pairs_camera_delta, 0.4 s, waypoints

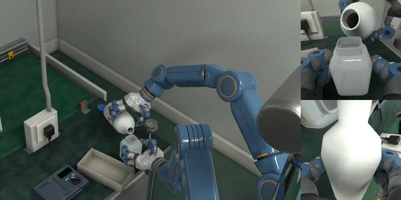R -99 68 1743, -68 68 26, -69 -47 -55, 65, tips 0 -45 116, 15 43 117, -15 43 117. L -55 169 1697, -67 -42 62, 74 -39 54, 54, tips 0 39 115, 16 -36 117, -15 -38 117. Camera 1303, 8 -76 -65

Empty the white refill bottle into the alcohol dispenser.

R: position x=-8 y=-3 z=-11 rotation rx=+10.9 ry=-7.8 rz=-0.3 grip=-15 thumb thumb_x=+0 thumb_y=+22 thumb_z=-5 index index_x=+0 index_y=-19 index_z=-4 middle middle_x=+0 middle_y=-19 middle_z=-4 | L: position x=+0 y=+0 z=+0 grip=-15 thumb thumb_x=+0 thumb_y=-20 thumb_z=-6 index index_x=-1 index_y=+18 index_z=-6 middle middle_x=+1 middle_y=+19 middle_z=-6
